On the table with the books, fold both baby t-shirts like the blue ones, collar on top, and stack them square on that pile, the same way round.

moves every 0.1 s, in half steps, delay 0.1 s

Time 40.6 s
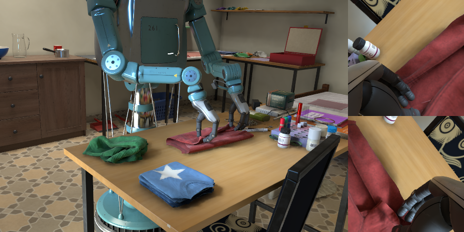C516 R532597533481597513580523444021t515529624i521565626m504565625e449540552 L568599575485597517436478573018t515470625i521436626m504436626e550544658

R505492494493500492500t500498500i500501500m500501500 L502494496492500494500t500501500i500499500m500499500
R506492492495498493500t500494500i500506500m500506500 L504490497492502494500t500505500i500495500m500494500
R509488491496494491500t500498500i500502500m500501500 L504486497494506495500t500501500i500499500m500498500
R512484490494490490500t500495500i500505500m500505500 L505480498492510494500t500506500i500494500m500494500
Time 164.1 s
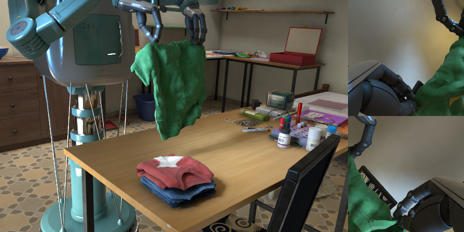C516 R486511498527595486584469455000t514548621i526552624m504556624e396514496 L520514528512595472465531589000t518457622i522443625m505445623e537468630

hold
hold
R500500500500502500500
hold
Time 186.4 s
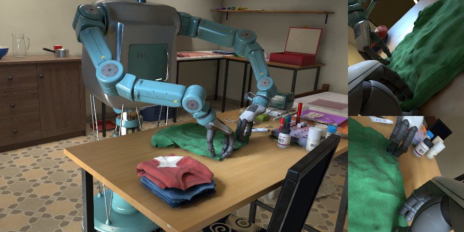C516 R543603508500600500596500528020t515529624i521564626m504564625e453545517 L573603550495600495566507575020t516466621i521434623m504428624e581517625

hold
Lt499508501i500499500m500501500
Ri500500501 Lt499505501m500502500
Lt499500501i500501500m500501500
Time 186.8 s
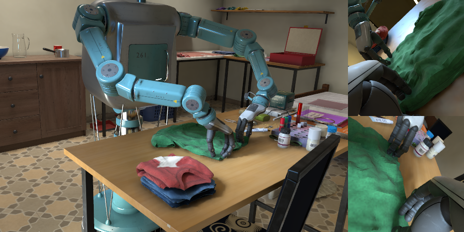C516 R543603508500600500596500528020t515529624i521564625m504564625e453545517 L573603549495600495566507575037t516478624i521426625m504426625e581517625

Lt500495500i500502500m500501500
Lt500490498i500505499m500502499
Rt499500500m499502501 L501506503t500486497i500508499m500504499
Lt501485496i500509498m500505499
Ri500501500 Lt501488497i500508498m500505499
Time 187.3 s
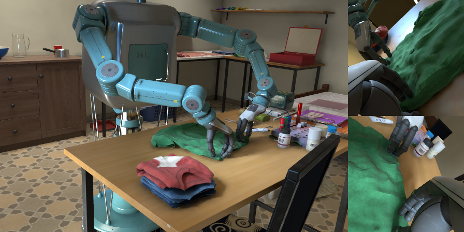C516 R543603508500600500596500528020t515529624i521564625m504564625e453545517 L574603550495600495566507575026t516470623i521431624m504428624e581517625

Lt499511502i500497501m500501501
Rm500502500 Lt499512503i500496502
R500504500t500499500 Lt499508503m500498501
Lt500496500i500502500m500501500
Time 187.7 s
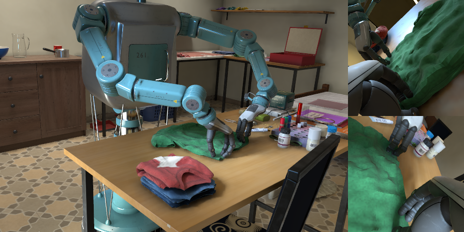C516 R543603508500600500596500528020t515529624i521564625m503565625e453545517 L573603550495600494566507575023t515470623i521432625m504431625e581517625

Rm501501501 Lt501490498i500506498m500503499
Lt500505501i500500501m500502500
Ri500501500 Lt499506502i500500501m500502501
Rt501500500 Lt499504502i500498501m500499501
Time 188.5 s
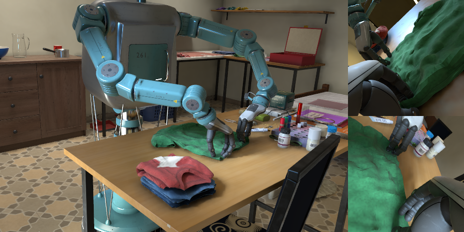C516 R543603508500600500596500528021t515529624i521565625m504564625e453545518 L574603550495600495566507575017t516467624i521436625m504434625e581517625

Lt500493498i500505499m500502499
Lt501487496i500508497m500504498
Rm499501500 Lt501486496i500509498
Lt502484493i499511496m500506498
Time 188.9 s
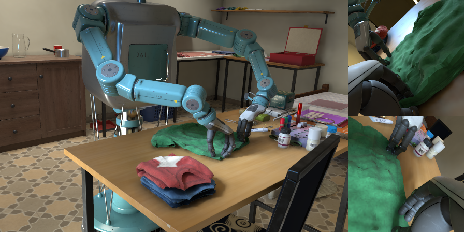C516 R543603508500600500596500528021t515529624i521565625m504564625e453545517 L574603550495600495566507575005t516459621i521441623m504437624e581517625

Lt502484493i499511496m500506498
Rt500500501 L501502498t502483492i499513495m500506499
Lt503482492i500514495m500504499
Lt503481491i500515494m500504499
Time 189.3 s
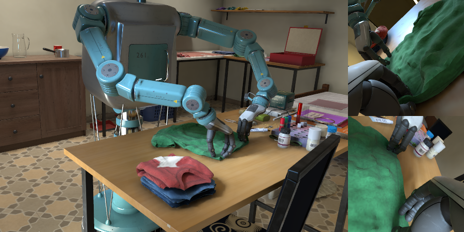C516 R543603508500600500596500528021t515529625i521565625m504565625e453545517 L574603550495600495566507575000t516456621i520442624m504443623e581517625

Lt503480491i500517494m500504499
Ri500500501m501500501 Lt502480490i499517493
Ri500499500 Lt502479490i498518493m501504499
Lm501504499
Rt500500499
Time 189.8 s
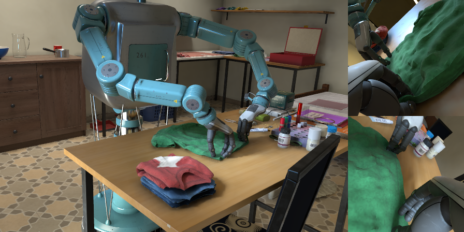C516 R543603508500600500596500528020t515529625i521564625m504564626e453545517 L573603550495600495566508575000t515455621i519441625m505445623e581517625

Rm500501500 Lt503478489i500519492m500504498
Lm500505498
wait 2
L504500502
Ri500501500 L506498501i500520492
L508496502
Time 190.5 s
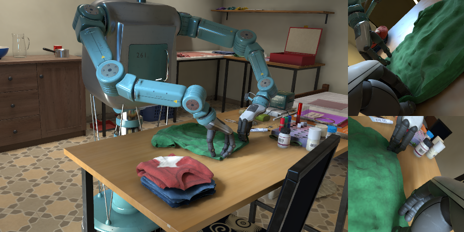C516 R543603508500600500596500528020t515529624i521564625m504564625e453545518 L574603550495600495566507575000t516455622i520441625m504445623e581517625

Rm499501500 L509494500
L511496501
L511498501
L509500500
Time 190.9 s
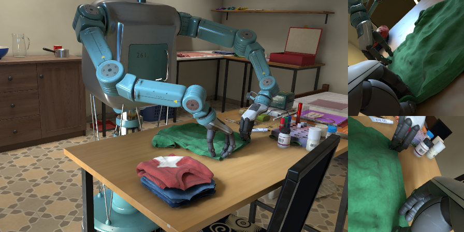C516 R543603508500600500596500528020t515529624i521565625m504564625e453545518 L576602550495600495566507575000t516456622i521441625m504446623e581517625

Rt500500501 L510500498
Ri500499500 L509500500
Rm501501501 L509500500
hold
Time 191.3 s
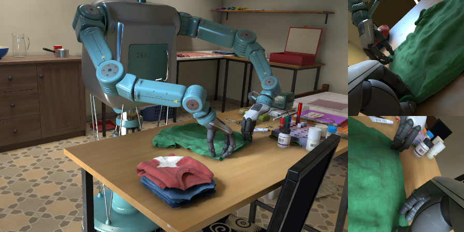C516 R543603508500600500596500528020t515530625i521565625m504565625e453545518 L578602550495600495566507575000t516456622i521441625m504445623e581517625

L504502500
hold
hold
hold
R496496503t500497499i500501500
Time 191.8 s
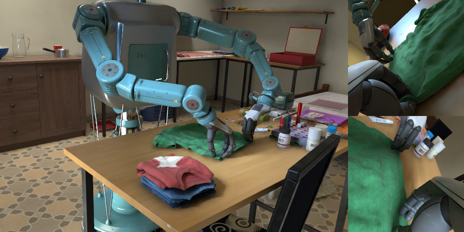C516 R543603508500600500596500528020t515530625i521564625m504565626e453545518 L578602550495600495566507575000t516456622i521441625m504445623e581518625

R495488506i500502500m500502500
R495474511t500496500i500503500m499503500
R496464516
R496464518t500497500i500503500m500503500
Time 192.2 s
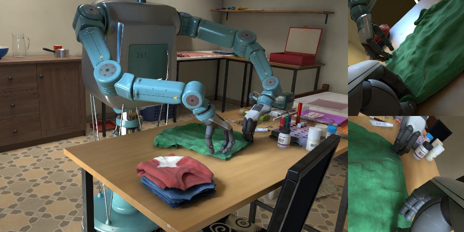C516 R542598510500600500596500528026t515526624i521567625m504568626e450544516 L578602550495600495566507575000t516456622i521441625m504446623e581518625

R495470520
R495476524t500497500i500503500m500502500
R494482530
R494486539500498500500t500497500i500503500m500502499
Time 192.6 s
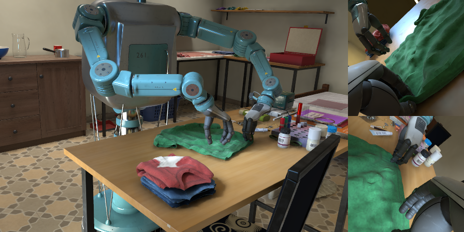C516 R541593516500600500596500528032t515523624i521570625m504570626e448545515 L578602550495600495566507575000t516456622i521441625m504446623e581518625

R496488547
R496488556500498500500t500498500i500503500m500503500e496504500
R496488561500498500500t500498500
R496488565500496500500t500498500i500502500m500503500
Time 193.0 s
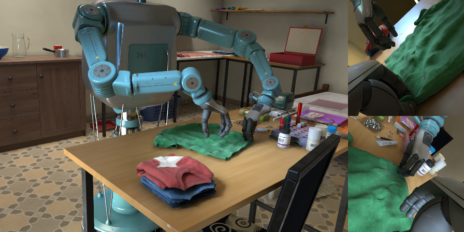C516 R540590527500600499596500529037t515521624i521573625m504573625e447546515 L578602550495600495566507575000t516456622i521441625m504446623e581518625

R498490571t500497500i500502500
R500490572502498501500m500502500
R502492572502498501500t500498500i500502500m500502500
R502492572499496502500
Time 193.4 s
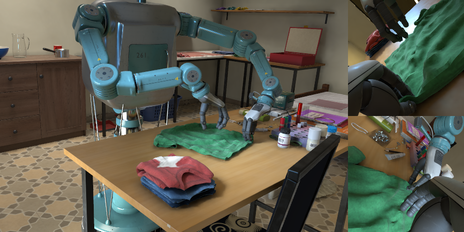C516 R540588542500600500595500531042t515519624i521575625m504575625e448548518 L578602550495600495566507575000t516456622i521441625m504446623e581518625

R502494572t501498500
R505494570i500501500m500501500
R507496566502498501500
R509496558
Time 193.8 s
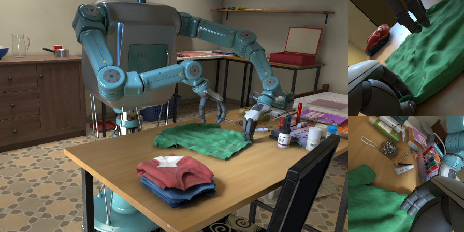C516 R541587556499600500595501532045t515517624i521576625m504576625e453550523 L578602550495600495566507575000t516456622i521441625m504446623e581518625

R511498555
R515500550
R516504548499500502500
R518510549
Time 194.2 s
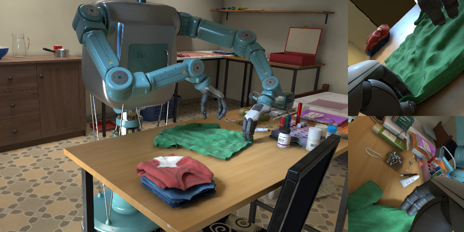C516 R544587567498600500594502533045t515517624i521577625m504577625e458552528 L578602550495600495566507575000t516456622i521441625m504446623e581518625

R521512551499502502500
R522514549499502502500e532492525
R522516549499502502500e536482518
R522516545499502502500e535478515
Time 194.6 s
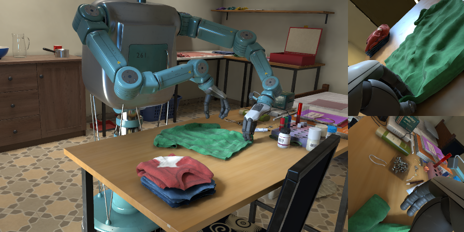C516 R548590578496600499595504532045t515517624i521577625m504577625e465550534 L578602550495600495566507575000t516456622i521441625m504446623e581518625

R521516542e534478517
R518516536500502500500e530478513
R516514530500502500500e526480511
R512510521500502500500e521482508
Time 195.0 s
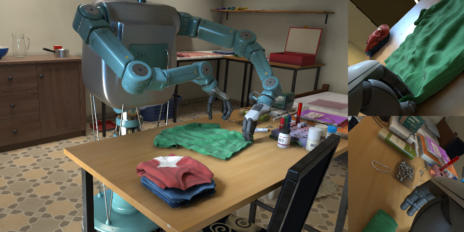C516 R552593586496600498595505530045t515517624i521577625m504577625e472546537 L578602550495600495566507575000t516456622i521441625m504446623e581518625

R506506514e515486505
R504502506
hold
hold
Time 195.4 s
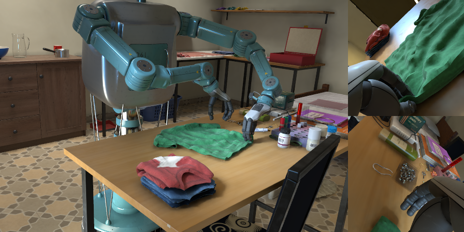C516 R553594588496600498595505530045t515517624i521577625m504577625e474544538 L578602550495600495566507575000t516456622i521441625m504446623e581518625

hold
R500504500
R498508499
R498516499
R498520499
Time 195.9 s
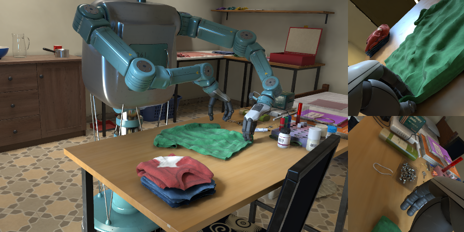C516 R553596587496600498595505530045t515517624i521577625m504577625e473545538 L578602550495600495566507575000t516456622i521441625m504446623e581518625

R498524499
R498526499
R497524501
R497522501
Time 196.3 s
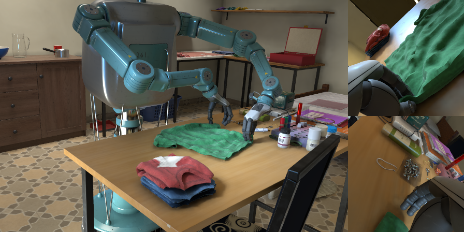C516 R552601587496600498595505530045t515517624i521577625m504577625e472547539 L578602550495600495566507575000t516456622i521441625m504446623e581518625

R500518500
R500512500
hold
hold
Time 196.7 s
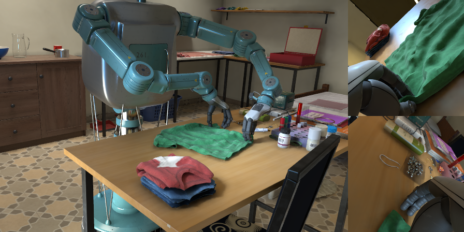C516 R552603587496600498595504530045t515516624i521576625m504577625e472547540 L578602550495600495566507575000t516456622i521441625m504446623e581518625

Rt500502500i500499500
R496504498t500508499i500495499m500498499
Rt501516497i500490498m500495499
R496504498t501518497i500489498m500494499
R496502498t502523494i499486497m500491498
R496502498t502522493i499486496m500490498
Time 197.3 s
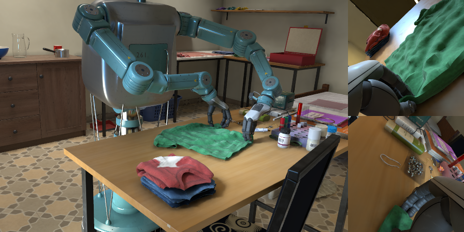C516 R552603587496600498595505530023t516531622i521566623m504572624e471548540 L578602550495600495566507575000t516456622i521441625m504446623e581518625

Rt501516495i499489497m500492498
R497500501t500506499i500494499m500494500
R496500500t500502500i500495500
R496502498t500501501
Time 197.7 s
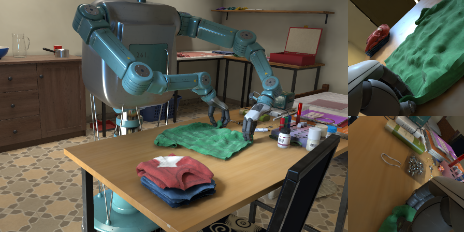C516 R551603587496600498595504530002t517544619i520559622m504562623e471548539 L578602550495600495566507575000t516456622i521441625m504446623e581518625

R496502498t500500501i500496500m500498501
R496502498t500499501i500497500
Rt500499501
R496502498t500501500i500496499m500498500
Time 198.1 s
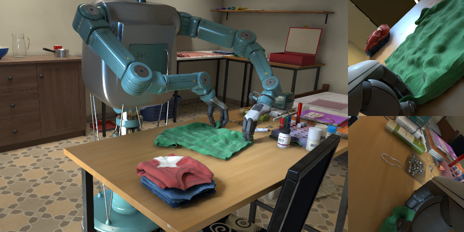C516 R550603587496600498595504530002t516542621i520558624m504560624e470548539 L578602550495600495566507575000t516456622i521441625m504446623e581518625

Rt500502500i500495499
R496502500t500505499i500494498m500497499
Rt501511496i500489496m500495498
R496504500t501515494i499487495m501494498
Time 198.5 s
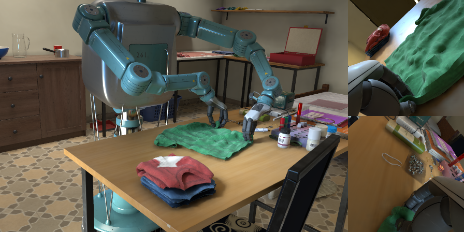C516 R550603587496600498595505530001t516542621i521558624m504559624e470548538 L578602550495600495566507575000t516456622i521441625m504446623e581518625

Rt502518491i499484493m501493497
R496504498t502519491i499483493
R496504498t502519491m500494498
R496504498t502520491i499482493
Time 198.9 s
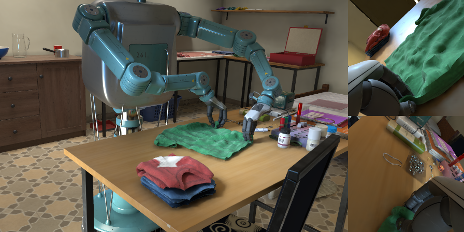C516 R549603587496600498595504530000t516544621i521558624m505556623e469549538 L578602550495600495566507575000t516456622i521441625m504446623e581518625

Rt502520490m500493497
Rt502521490i500481492m500493497
Rt503521490
hold
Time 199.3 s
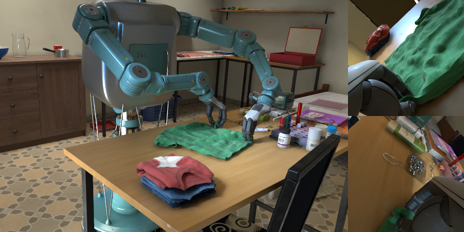C516 R549603587496600498595504530000t516544621i522557625m504555623e469549538 L578602550495600495566507575000t516456622i521441625m504446623e581518625

Ri497481492m501494498
Rt502521490
Ri494483493
Ri491487494m500492497
